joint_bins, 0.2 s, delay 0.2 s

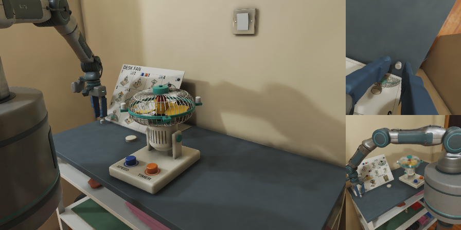R joints -51 81 51 0 48 32, 483 553 45, 0 0 -100, -31 95 0, 30. Torso joints 411. Base. Camera 72 -680 464, 54 78 -33, 81 -58 -4

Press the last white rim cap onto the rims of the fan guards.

128 131 124 128 130 128 86 128 128 128 128
